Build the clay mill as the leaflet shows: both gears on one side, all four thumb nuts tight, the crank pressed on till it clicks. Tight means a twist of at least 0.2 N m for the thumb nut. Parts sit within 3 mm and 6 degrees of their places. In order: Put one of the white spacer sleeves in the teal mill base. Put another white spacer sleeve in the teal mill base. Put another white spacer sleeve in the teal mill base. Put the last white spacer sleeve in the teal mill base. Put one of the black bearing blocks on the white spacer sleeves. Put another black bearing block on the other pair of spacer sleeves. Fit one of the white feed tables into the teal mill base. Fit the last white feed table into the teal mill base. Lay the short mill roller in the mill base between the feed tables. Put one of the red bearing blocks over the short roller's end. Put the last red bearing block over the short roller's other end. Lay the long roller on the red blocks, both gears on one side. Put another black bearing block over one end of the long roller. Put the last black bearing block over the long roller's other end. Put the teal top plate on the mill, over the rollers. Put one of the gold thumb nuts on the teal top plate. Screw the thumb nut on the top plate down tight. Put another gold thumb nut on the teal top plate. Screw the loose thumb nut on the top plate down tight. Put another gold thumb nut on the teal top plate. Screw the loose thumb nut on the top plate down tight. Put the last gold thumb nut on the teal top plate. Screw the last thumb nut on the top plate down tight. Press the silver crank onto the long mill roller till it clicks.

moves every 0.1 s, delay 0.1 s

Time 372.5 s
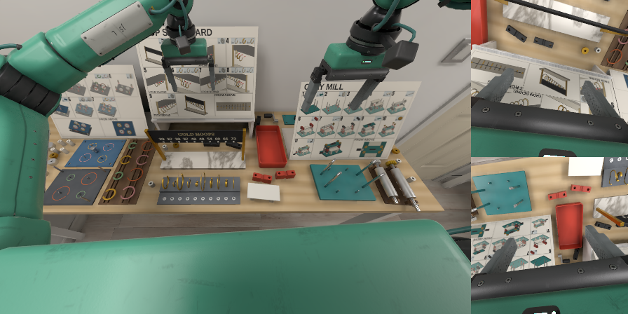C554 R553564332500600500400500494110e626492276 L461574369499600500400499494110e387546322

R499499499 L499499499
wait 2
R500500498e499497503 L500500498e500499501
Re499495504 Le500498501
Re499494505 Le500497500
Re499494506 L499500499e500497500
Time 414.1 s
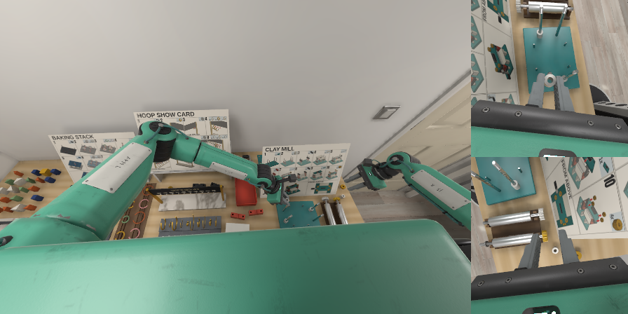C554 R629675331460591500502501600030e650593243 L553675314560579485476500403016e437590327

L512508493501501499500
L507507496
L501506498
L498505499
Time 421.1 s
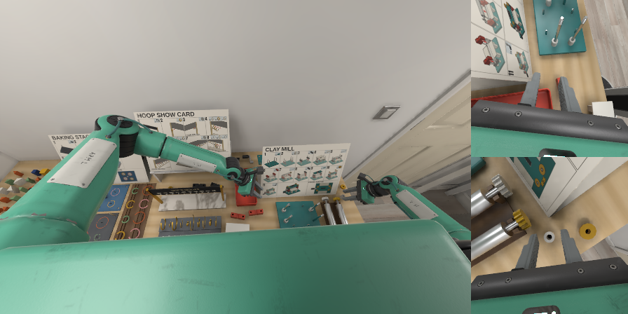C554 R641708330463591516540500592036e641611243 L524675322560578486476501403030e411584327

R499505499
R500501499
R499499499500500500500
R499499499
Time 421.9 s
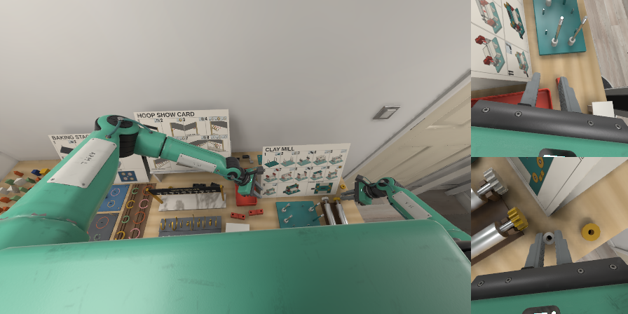C554 R641710330463592516540500592017e640613243 L524675322560578486476501403030e411584327

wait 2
R499484499e504495497
R499470498
R496461495500499500500
R490461490500497501500
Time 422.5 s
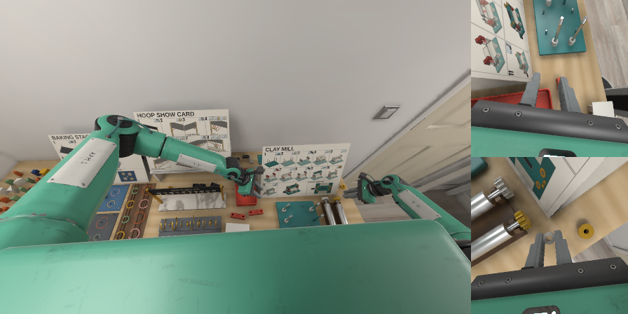C554 R640697330463592516539499592017e644606240 L524675322560578486476501403030e411584327

R476466482500493501500
R463472473500490501500e512472482
R455477468500488500500e509474482
R454480466500487500500e507477484
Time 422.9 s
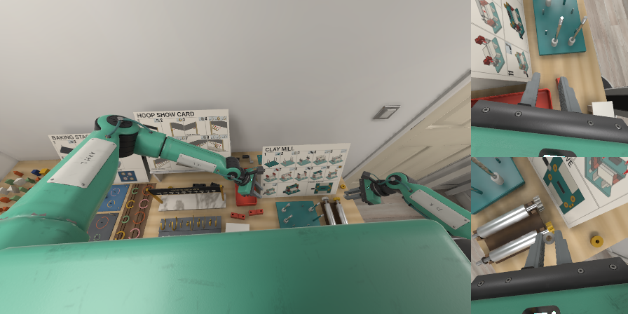C554 R628687321462592512527499596017e650593232 L524675322560578485476501403030e411584327

R453481466500487501500
R453481466499487501500
R454481466499487500500
R457482468500488500500
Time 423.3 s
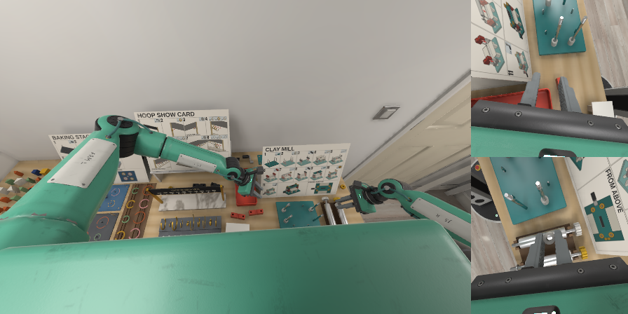C554 R609680307460592504509500600017e652584227 L524675322560578485476501403030e411584327

R464485473500490501500
R474489480500493501500
R486494489500496500500
hold
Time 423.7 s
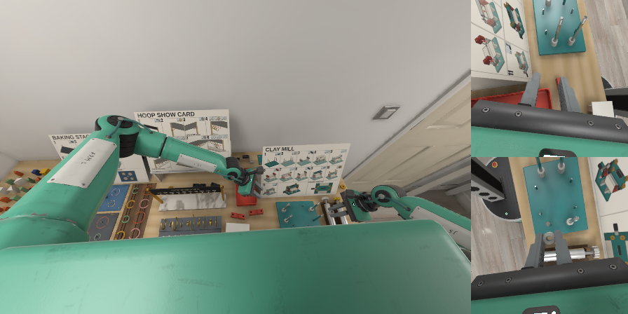C554 R598675299460591500498499600017e653581224 L524675323560578486476501403030e411584327

hold
hold
hold
hold
R489502499499500500500
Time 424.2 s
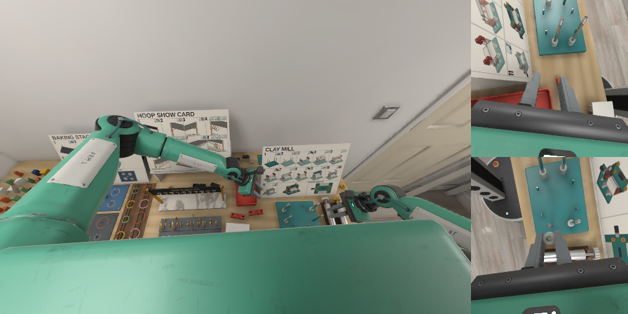C554 R597675299460591499497499600017e652581224 L524675322560578486476501403030e411584327

R482506499
R486507500499500500500
R494506499
R499506499
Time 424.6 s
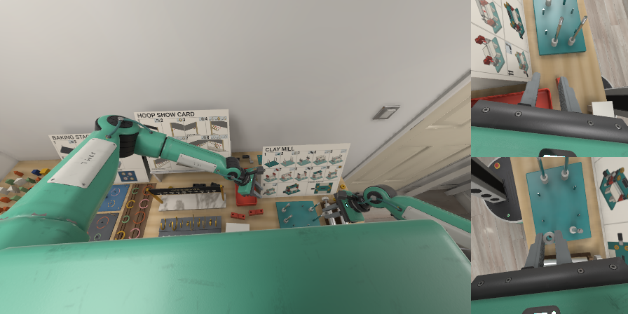C554 R592678299459591498497501600017e653583228 L524675322560578486476501403030e411584327

R500505498
R499502498
R499500499
hold
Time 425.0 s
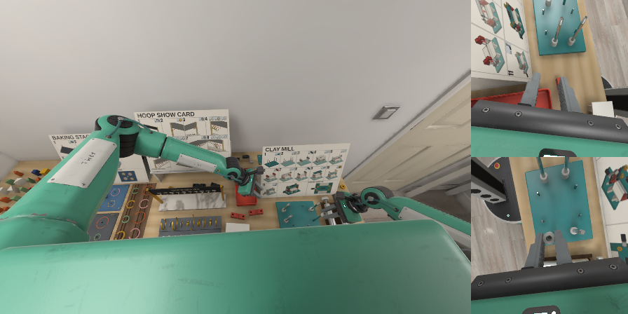C554 R592680299459591498498501600017e652584229 L524675323560578486476501403030e411584327

hold
R499513498
R499527498
R499535499
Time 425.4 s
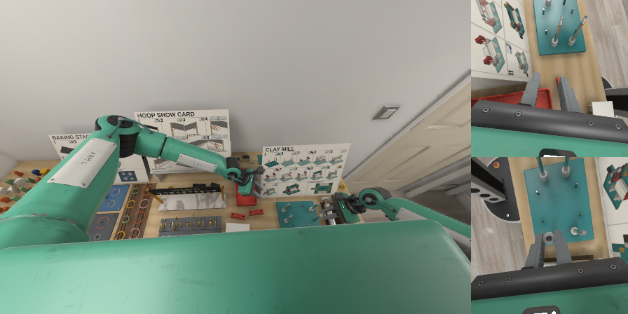C554 R593686299459591498497501600017e651588229 L524675323560578486476501403030e411584327

R499537499
R500536499
R500533499
R499525499
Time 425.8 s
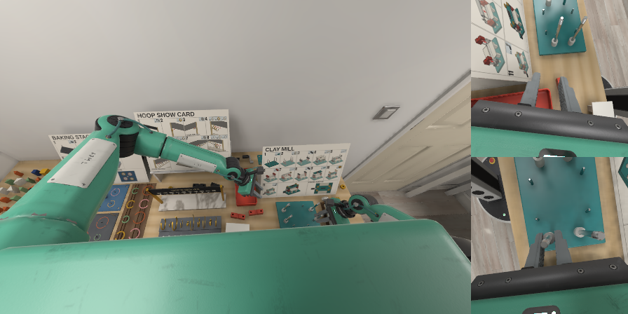C554 R592703299459591498497501600017e646601228 L524675322560578486476501403030e411584327

R499516499
R499507499
R500502499501500499515
R499499499500500499513
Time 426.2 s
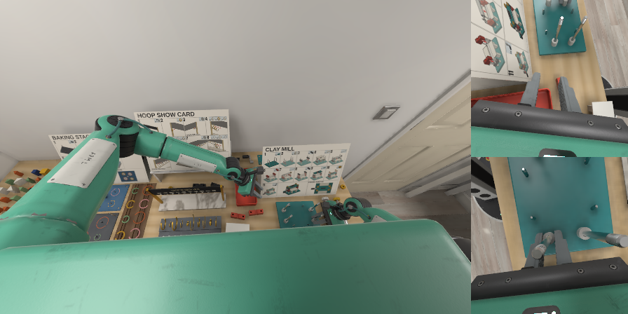C554 R593706299460592498497501600029e644605228 L524675323560578486476501403030e411584327

R499499499500500500500
hold
R500496499 L498499497
R499485499 L493496488
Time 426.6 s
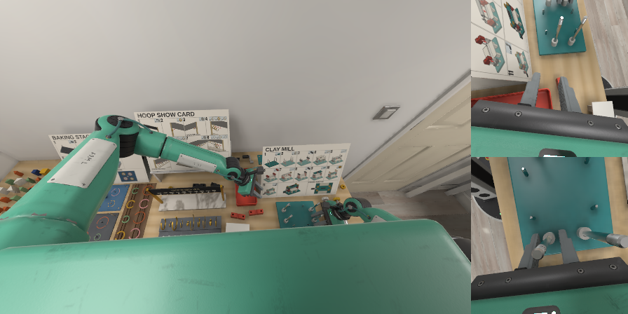C554 R592705299459591498497501600030e644605228 L523675322560578486476501403030e411584327

R499473499e509483500 L487492478
R499463499e513474501 L480488467
R499457498e515467504 L475485459
R499455498 L473484456
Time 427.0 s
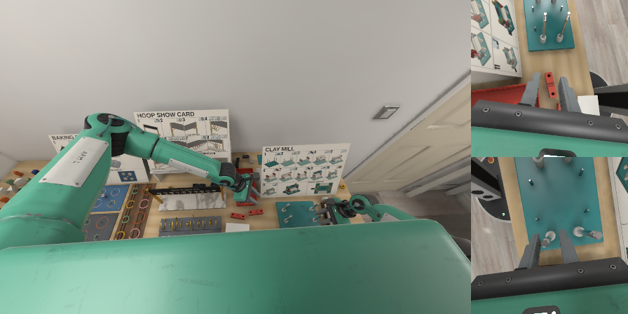C554 R592692299460591498497501600030e649593228 L516670310560578486476501403030e402582325

R499456499 L473485455
R499463499 L475486456
R499471499 L477486459
R499484499 L481489467
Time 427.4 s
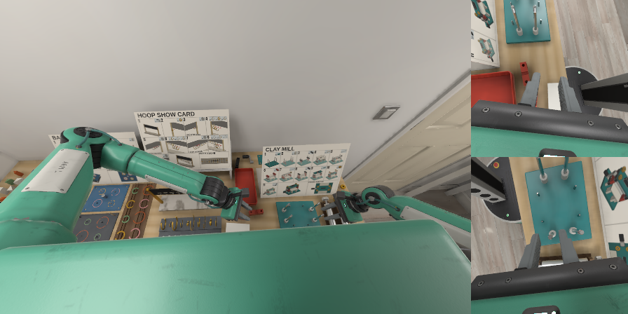C554 R593675299460591498498501600030e654579230 L505664291560578486476501403030e388589317

R499494499 L486491475e486503491
L492495486
hold
hold
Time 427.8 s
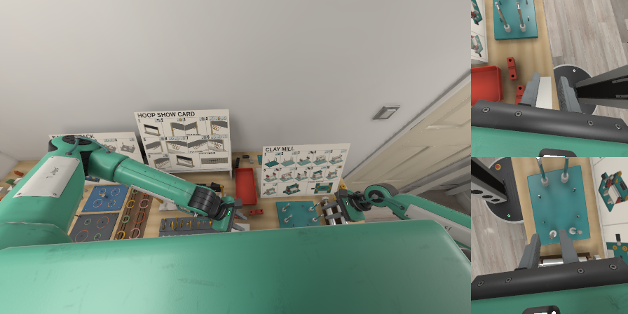C554 R593675300459591498497501600030e654579230 L503662286560578486476501403030e384590314

hold
hold
Re498506497
Re495514490
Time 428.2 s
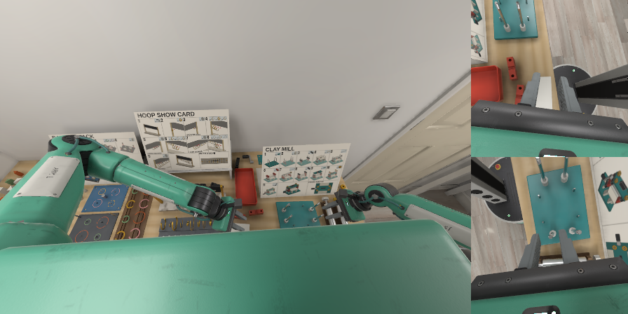C554 R593675299459591498497501600030e654580229 L503662286560578486476501403030e384590314

R500498499e491523483
Re488529479
Re486531481
R498499499e488525487
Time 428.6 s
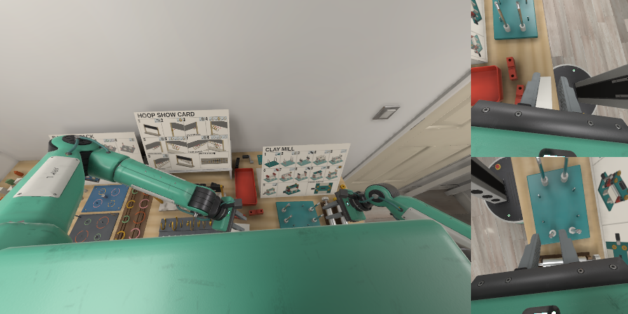C554 R593675300459591498498501600030e649591221 L503662286560578486476501403030e384590315

Re493514494
hold
hold
hold
hold
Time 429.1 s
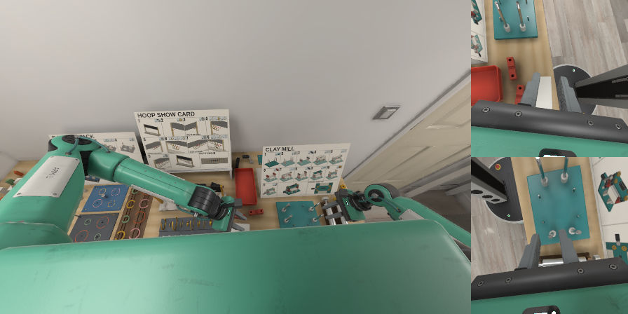C554 R593675299460591498498501600030e647594219 L503662286560578486476501403030e384590315

hold
R486492504500502500540
R472485509500505500540
R459478515500507499540
R452474518500508499533e495521526
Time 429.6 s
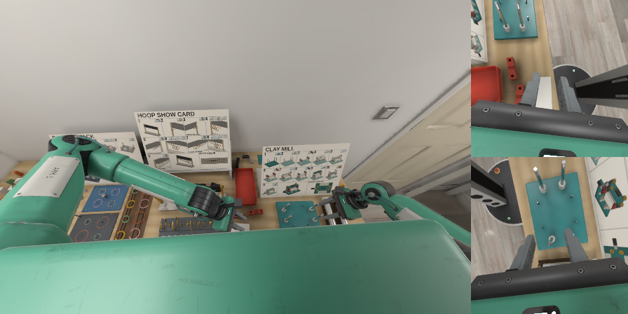C554 R585671302460591500502501600068e647597224 L503662286560578486476501403030e384590315

R448471519501508499500e490529530
R447471519501508500500e484537533
R447472519500509500500e478543537
R447474520500509500500e470546541
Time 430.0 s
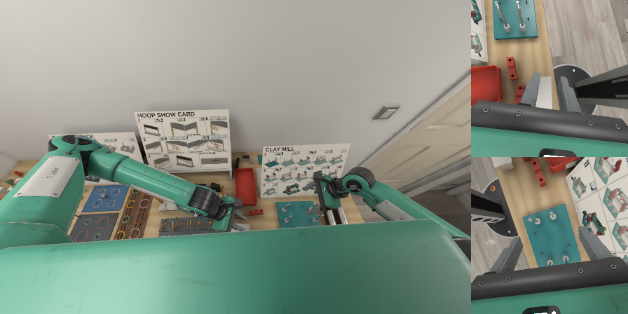C554 R563659311461592505515500599091e641611238 L503662286560578486476501403030e384590315

R446478520501509499500e462548545
R445482521501509499500e455547548
R443487521500509500500e448543549
R442491522500508500500e444537547
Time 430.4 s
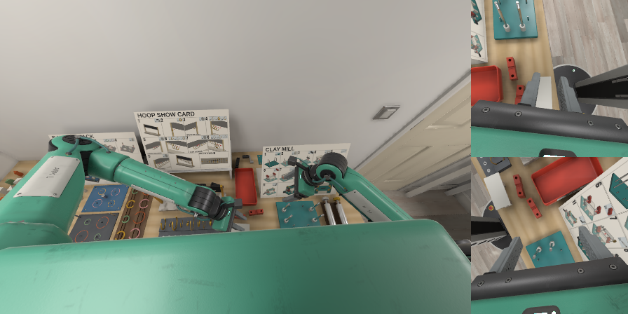C554 R541651320464592511528500596091e623631257 L503662286560578486476501403030e384590314

R442495521500508500500e441531543
R443498521500508500500e441525540
R442499521500509500500e450512544
R443499521500509499500e461498550
